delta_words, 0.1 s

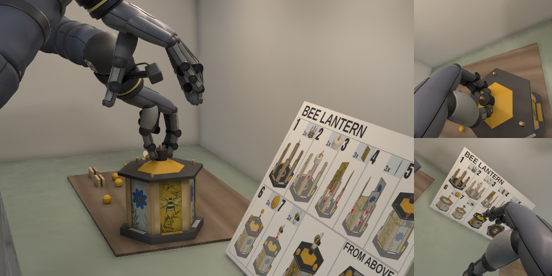R -79 156 955, 0 100 0, 97 0 26, 96, tips 15 -12 123, 21 106 124, 4 106 125, -13 107 122, -28 104 102. L -92 309 1255, 0 100 4, -68 3 -74, 15, tips 15 -32 124, 25 -64 125, 5 -61 125, -10 -43 56, -22 -42 50. Camera 470, 0 22 98, 100 1 0

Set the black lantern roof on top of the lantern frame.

R right 0 L down 1 away 1 open 2t500502500i500498500m499498500r500500500l501501500
